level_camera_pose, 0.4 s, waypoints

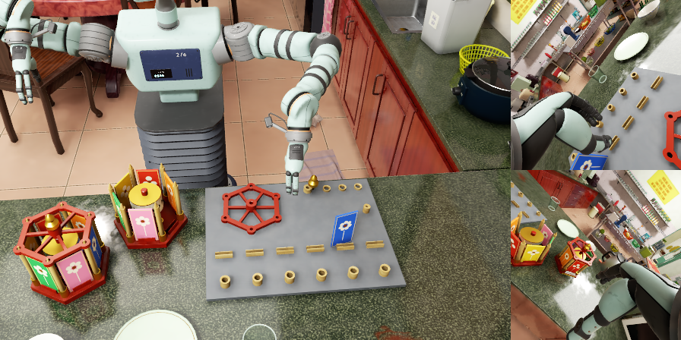R -585 682 1046, 0 100 0, 8 0 -100, 81, tips 13 -10 103, 18 89 104, 3 90 105. L 92 832 840, 2 100 3, 7 -3 100, 27, tips 13 -20 104, 17 -59 106, 3 -59 105. Base. Camera 1036, 0 68 73, 100 0 0
R354670512500600500508500400081t500500500i500500500m500500500 L523708460502600503507497600027t500500500i500500500m500500500 B500500500

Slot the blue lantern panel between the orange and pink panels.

R354670511 L558716451501600500471500596026i500501500
